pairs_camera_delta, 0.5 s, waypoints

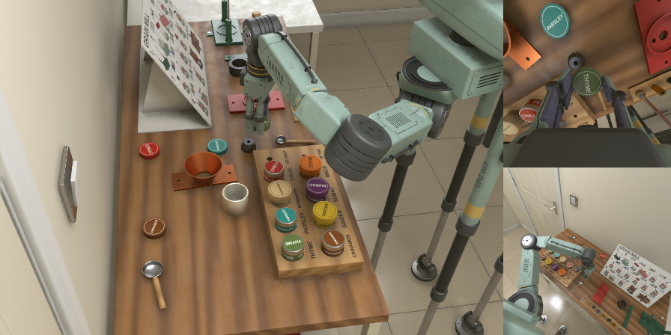R 20 -119 1393, -1 70 71, 38 -66 65, 50. Base. Camera 1817, 1 -72 -70

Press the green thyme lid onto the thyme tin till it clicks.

position x=+21 y=+94 z=-162 rotation rx=+3.8 ry=+1.4 rz=-1.3 grip=-10 | base forward=+0 left=+0 turn_left=+0.0
